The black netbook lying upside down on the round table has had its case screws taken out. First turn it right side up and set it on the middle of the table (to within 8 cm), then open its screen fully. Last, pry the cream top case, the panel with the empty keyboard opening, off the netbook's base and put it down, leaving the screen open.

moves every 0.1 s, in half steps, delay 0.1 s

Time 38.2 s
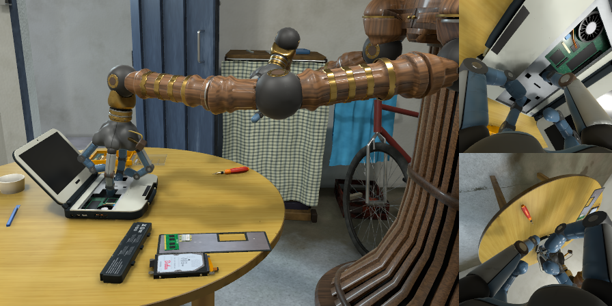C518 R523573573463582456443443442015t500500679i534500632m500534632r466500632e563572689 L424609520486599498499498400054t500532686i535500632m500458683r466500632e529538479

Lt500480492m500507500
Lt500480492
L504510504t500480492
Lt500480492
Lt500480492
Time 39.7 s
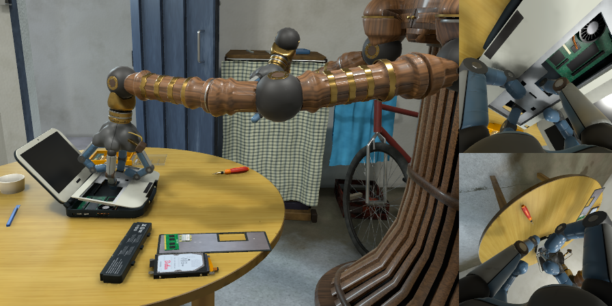C518 R523573574463582456443443442015t500500679i534500632m500534632r466500632e563573690 L424609521486599501498501400028t500511677i535500632m499463683r465500632e530539478

Lt500510502m501503500
R500500498 Lt500510504m501505500
Lt500504503m501505500
Lt500500502m501505499
Lm501506499
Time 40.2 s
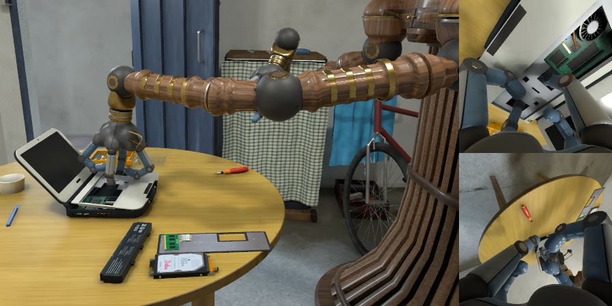C518 R523573574463582456443443442015t500500679i534500632m500534632r466500632e563573690 L424609522486599501498501400039t500524682i535500632m499465684r465500632e530539478

Lt500497500
Lt500494498m501506499
Lt500492496
Lt500495497m501506499
Lt500503499m501502499
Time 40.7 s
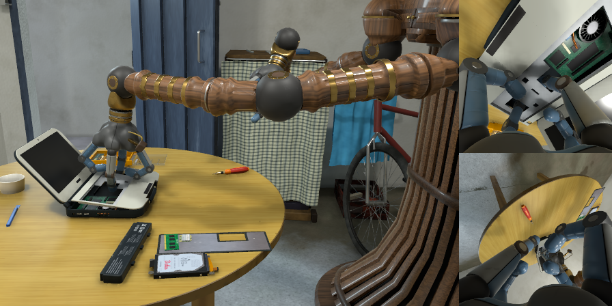C518 R523573574463582456443443442015t500500679i534500632m500534632r466500632e563573690 L424609521486599501498501400030t500517680i535500632m499467683r465500632e530539478

Lt500510501m502506500
Lt500510501
Lt500504501
Lt500498500
Lt500496500
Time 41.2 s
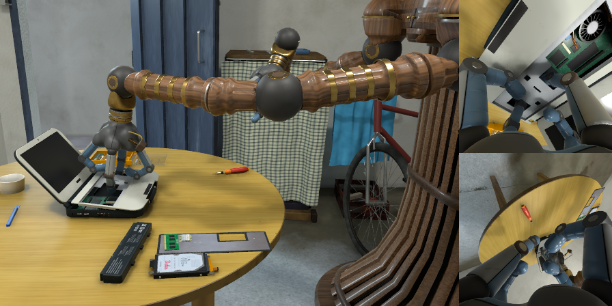C518 R523573574463582456443443442015t500500679i534500632m500534632r466500632e563573690 L424609521486599501498501400036t500527681i535500632m499471684r465500632e530539478

Lt500493499
Lt500492498
Lt500492497m501502500
hold
Lt500500498
